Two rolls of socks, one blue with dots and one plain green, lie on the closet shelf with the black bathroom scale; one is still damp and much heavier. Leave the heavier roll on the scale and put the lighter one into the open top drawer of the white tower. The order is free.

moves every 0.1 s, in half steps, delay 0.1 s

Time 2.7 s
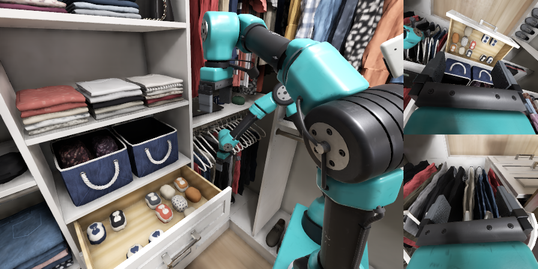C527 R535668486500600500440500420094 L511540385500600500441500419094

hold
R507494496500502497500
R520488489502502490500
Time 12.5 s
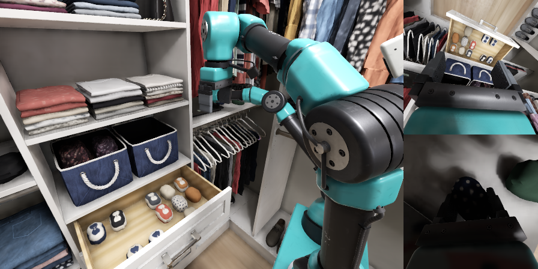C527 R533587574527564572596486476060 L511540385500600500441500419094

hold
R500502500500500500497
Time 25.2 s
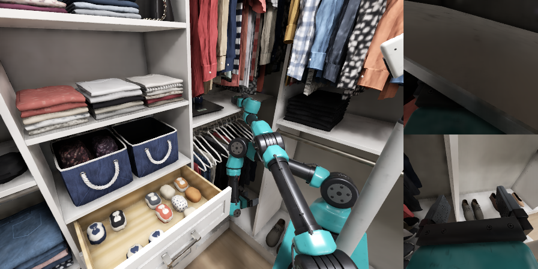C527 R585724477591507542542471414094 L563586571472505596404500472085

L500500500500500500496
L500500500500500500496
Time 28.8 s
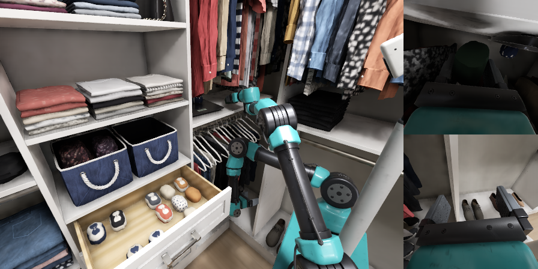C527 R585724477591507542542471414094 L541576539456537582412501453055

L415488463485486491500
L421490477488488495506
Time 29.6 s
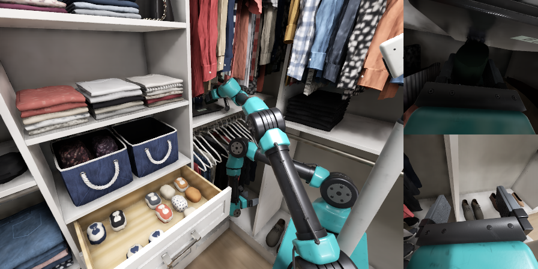C527 R585724477591507542542471414094 L510574534450549571418500442054

L475508510497496500500
L482512510
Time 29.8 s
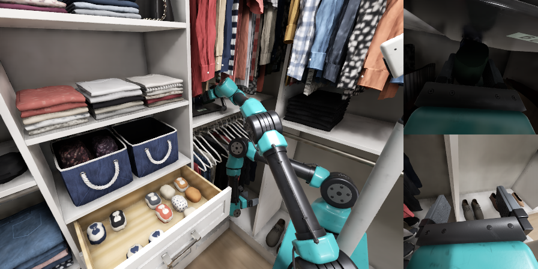C527 R585724477591507542542471414094 L507575536449550570419500441054

R500500500 L489514509499500498500
L492514509499500498540
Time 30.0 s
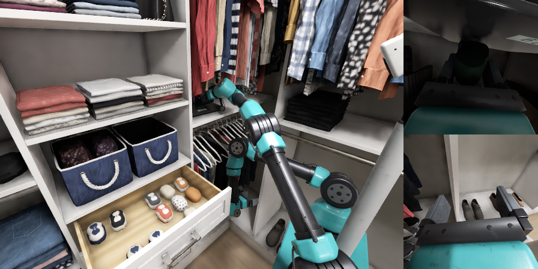C527 R585724477591507542542471414094 L505576536449550570419500441054

L495510507
hold
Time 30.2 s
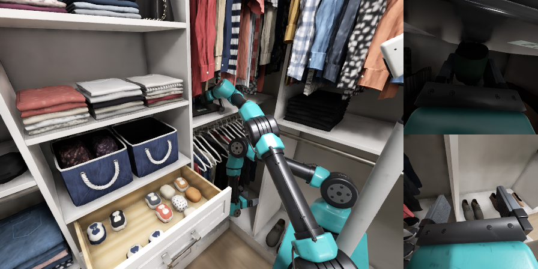C527 R585724477591507542542471414094 L505578537449551570419500441061

hold
hold
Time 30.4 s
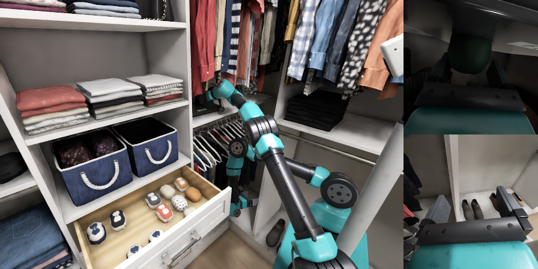C527 R585724477591507542542471414094 L505578537449551570419500441084

hold
hold
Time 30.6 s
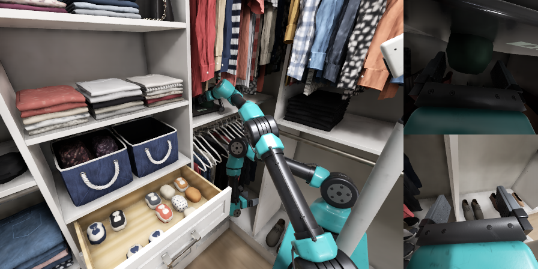C527 R585724477591507542542471414094 L505578537449551570419500441094

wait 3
L501506502496502498500
L503512503493506495500
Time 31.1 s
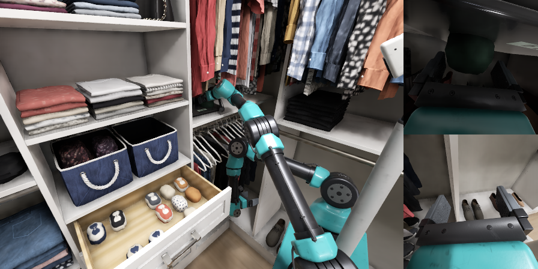C527 R585724477591507542542471414094 L505578537449551570419500441094

L504514505492510494500
L503512503493510495500
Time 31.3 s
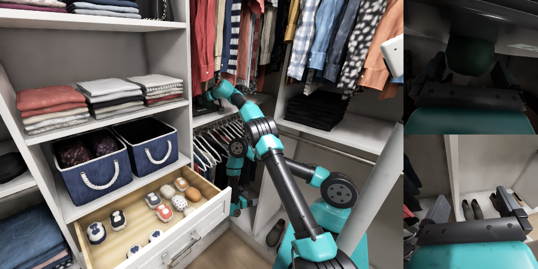C527 R585724477591507542542471414094 L505579538453554570417500444094

L500508500
hold
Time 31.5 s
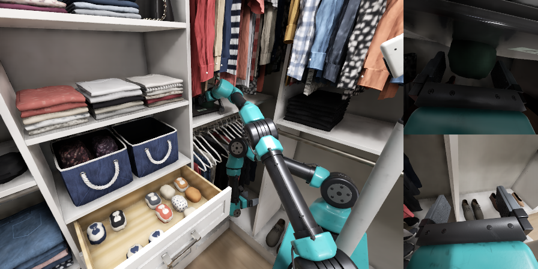C527 R585724477591507542542471414094 L506580538456556570415500447094

R500500500 L499500498
L500500500500500500496
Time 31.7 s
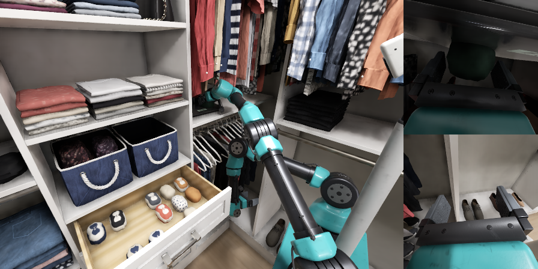C527 R585724477591507542542471414094 L506581538456556570415500447094

hold
L500500500500500500496
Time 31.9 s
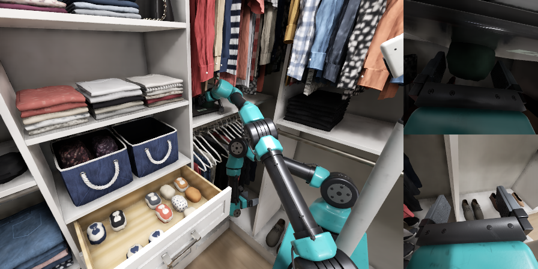C527 R585724477591507542542471414094 L506581538456556570415500447090

hold
L500500500500500500496
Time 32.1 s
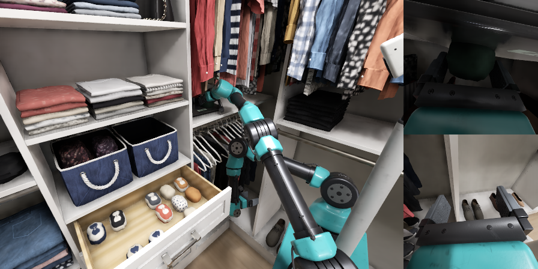C527 R585724477591507542542471414094 L506581538456556570415500447086

hold
L500500500500500500496
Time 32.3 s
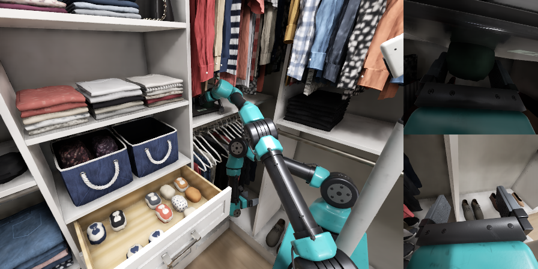C527 R585724477591507542542471414094 L506581538456556570415500447082

hold
L500500500499500498496
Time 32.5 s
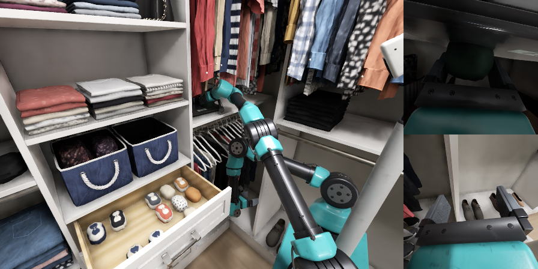C527 R585724477591507542542471414094 L506581538456556570415500447079

hold
L497500500500500500496
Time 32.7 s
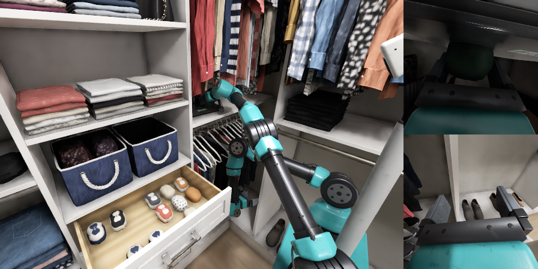C527 R585724477591507542542471414094 L506581538456557570415500447077

hold
L499500498500500500496
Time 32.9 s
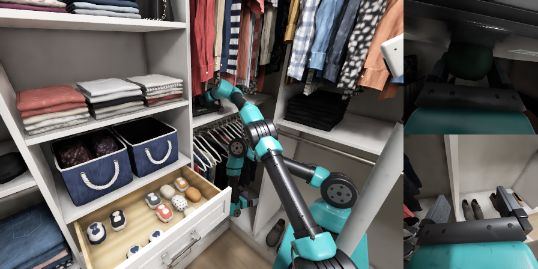C527 R585724477591507542542471414094 L506581538456557570415500447074

hold
L500500500500500500496
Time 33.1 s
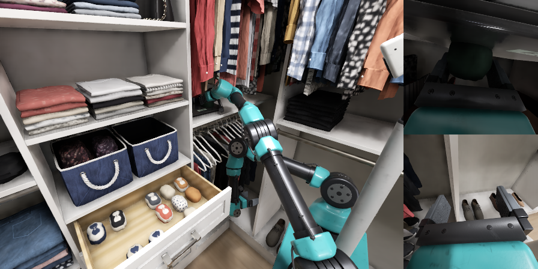C527 R585724477591507542542471414094 L506581538456557570415500447072

hold
L502498499500500500496
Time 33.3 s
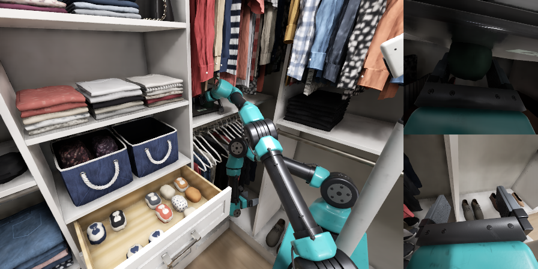C527 R585724477591507542542471414094 L506581538456557570415500447071

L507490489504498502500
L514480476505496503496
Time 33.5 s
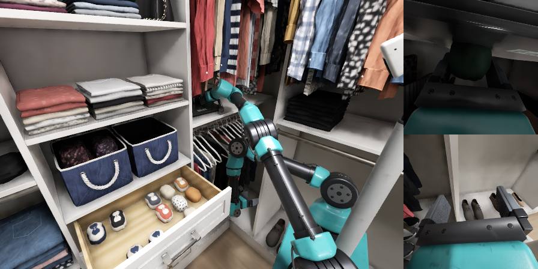C527 R585724477591507542542471414094 L506581538456557570416500446069

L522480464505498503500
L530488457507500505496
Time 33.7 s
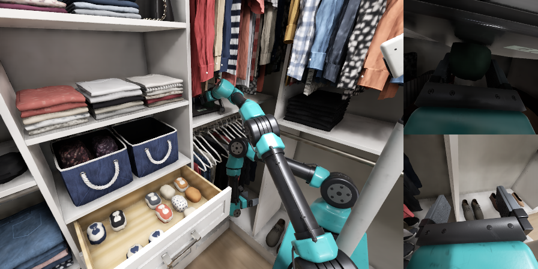C527 R585724477591507542542471414094 L507578534454554570416500445068

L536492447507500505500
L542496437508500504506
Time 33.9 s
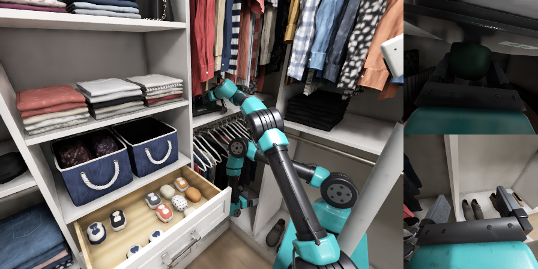C527 R585724477591507542542471414094 L511577529452551572417499445069

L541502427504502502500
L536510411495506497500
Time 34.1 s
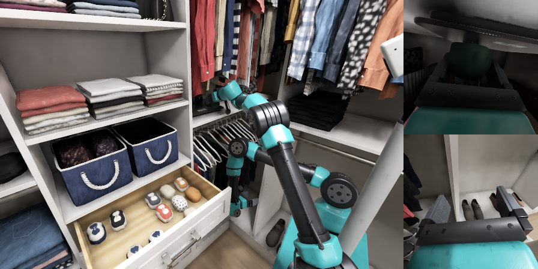C527 R585724477591507541542471414094 L516576522451548573417500445070

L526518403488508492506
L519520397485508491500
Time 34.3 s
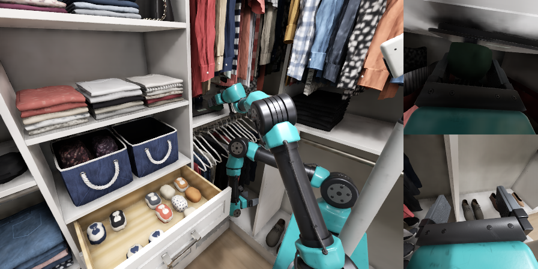C527 R585724477591507541542471414094 L520577512454551573415500447072

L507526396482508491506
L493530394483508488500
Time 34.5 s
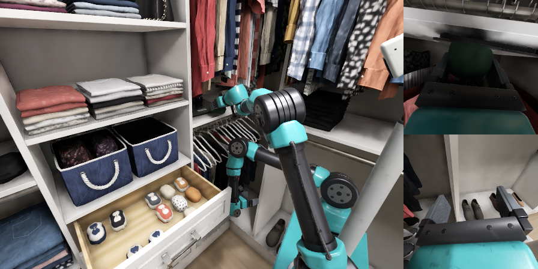C527 R585724477591507542542471414094 L521579504457555572414500449073

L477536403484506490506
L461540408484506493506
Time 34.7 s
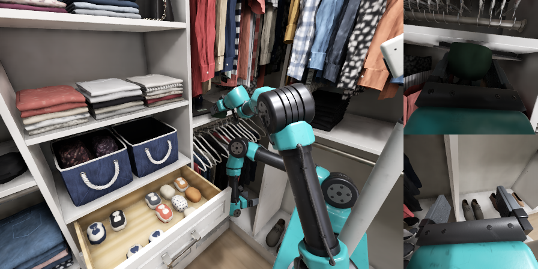C527 R585724477591507542542471414094 L521582492462561570412500452070

L449544415482506494506
L441544422484506493506
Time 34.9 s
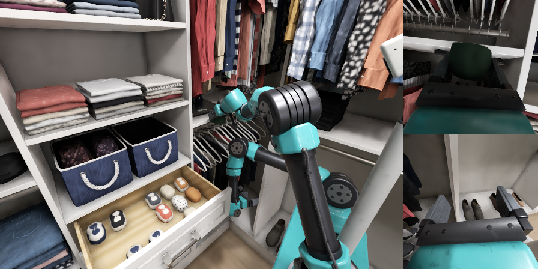C527 R585724477591507542542471414094 L516587479466567566411500455068

L436546423486506493506
L436546426486506496506
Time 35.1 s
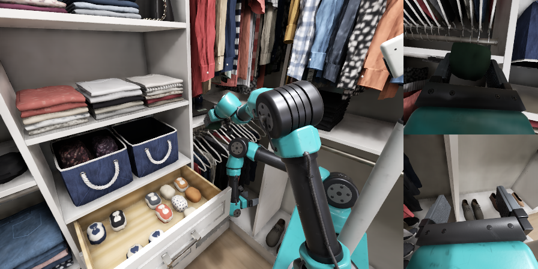C527 R585724477591507542542471414094 L511591473469570564410500457066

L436544426486506496506
L437544427486506493506
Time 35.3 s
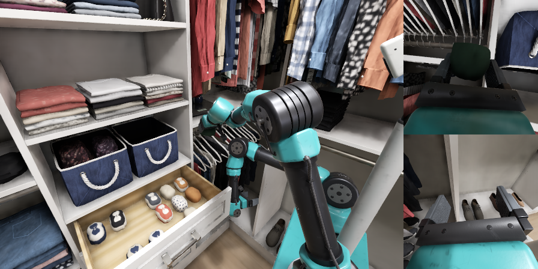C527 R585724477591507542542471414094 L504596464472574561409499459065

L435544424486504493506
L436546426486504496506
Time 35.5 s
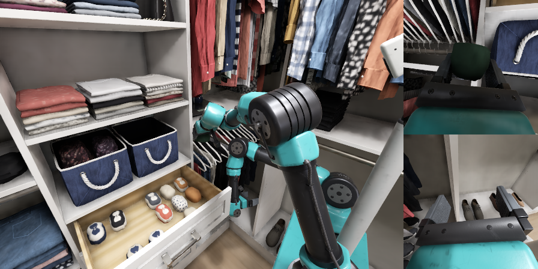C527 R585724477591507542542471414094 L495603454476578558408500462063

L436546428489506496506
L434544430492506496506
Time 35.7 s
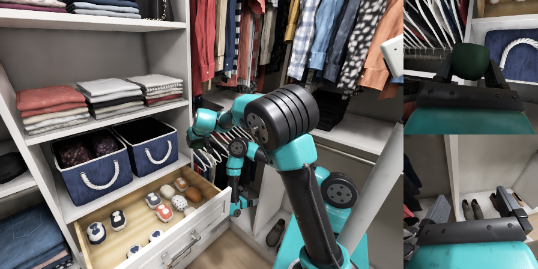C527 R585724477591507542542471414094 L488608446478581554407500463061

L432544429493504498506
L434542432497504500506
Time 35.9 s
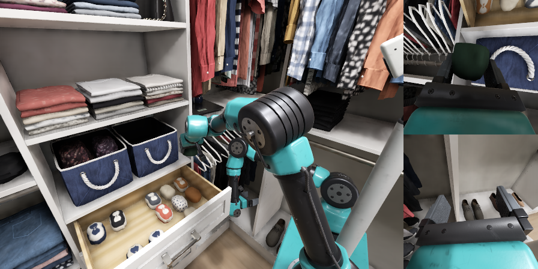C527 R585724477591507542542471414094 L481613438481583553406500465060

L430544431500502500506
L428544432501502502506
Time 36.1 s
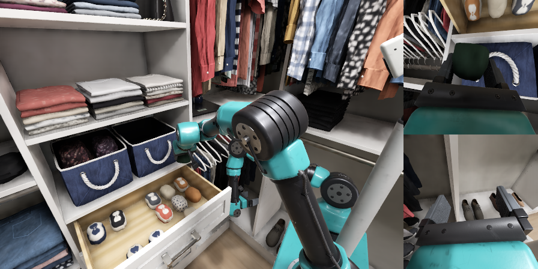C527 R585724477591507542542471414094 L473617430482583553406500467058

L428546435501504502506
L428546435501504502506
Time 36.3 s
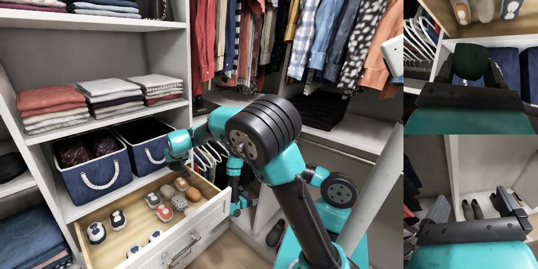C527 R585724477591507542542471414094 L465623422482583553405500468057

L429544436503502500506
L427546433503502500506
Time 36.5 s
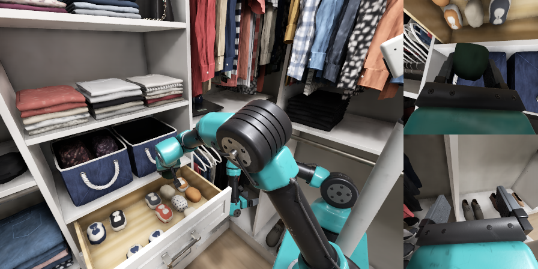C527 R585724477591507542542471414094 L458628415483582554405500469057

L429544436501502502506
L428544435501502502506
